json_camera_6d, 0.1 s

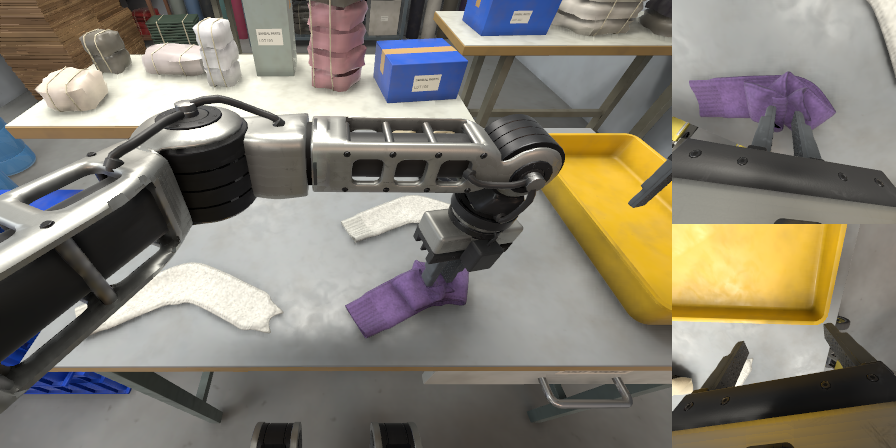R 436 5 363, 0 66 75, 26 72 -64, 99. L 153 75 430, -9 67 73, 97 -12 22, 22. Base. Head 0 49. Camera 1157, 0 -66 -75
{"right": {"position": [0.436, 0.005, 0.363], "rotation": [0.965, -0.197, 0.172, 0.262, 0.724, -0.638], "gripper": 0.099}, "left": {"position": [0.153, 0.075, 0.430], "rotation": [-0.234, -0.730, 0.643, 0.968, -0.116, 0.221], "gripper": 0.022}, "base": [0.000, 0.000, 0.000], "head": [0.000, 0.850]}

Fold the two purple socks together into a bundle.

{"right": {"position": [0.436, 0.005, 0.363], "rotation": [0.965, -0.197, 0.172, 0.262, 0.724, -0.638], "gripper": 0.099}, "left": {"position": [0.162, 0.069, 0.426], "rotation": [-0.218, -0.733, 0.644, 0.976, -0.152, 0.158], "gripper": 0.025}, "base": [0.000, 0.000, 0.000], "head": [-0.001, 0.853]}
